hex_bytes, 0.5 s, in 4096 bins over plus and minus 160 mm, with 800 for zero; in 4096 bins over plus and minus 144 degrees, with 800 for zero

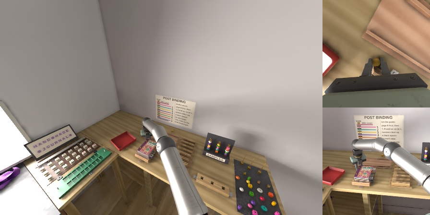R -122 721 748, -2 99 14, 99 0 14, 23. Base. Camera 735, 0 46 89, 100 0 0

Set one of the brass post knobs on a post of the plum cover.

8147F45F57F68117FEFF2800800800
